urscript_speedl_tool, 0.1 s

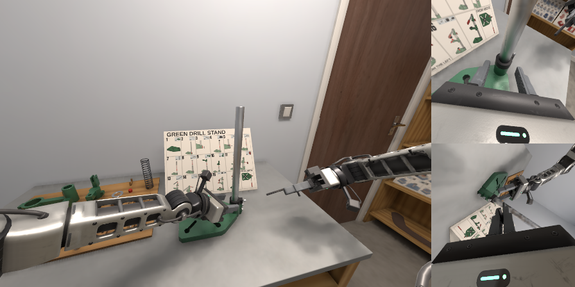R 231 302 375, -94 35 -1, -26 -70 -66, 4. L 45 372 400, 68 47 56, 63 0 -77, 55. Base. Head -27 21. Camera 448, 0 35 94, 100 0 0

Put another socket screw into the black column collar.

speedl(in_tool([-0.019, -0.025, 0.012, -0.04, -0.05, 0.73]), a=5) # right
rq_move(254) # right
speedl(in_tool([0.000, 0.000, 0.000, 0.00, 0.00, 0.00]), a=5) # left
rq_move(128) # left
set_base([0.000, 0.000, 0.00])
set_head([0.00, 0.00])
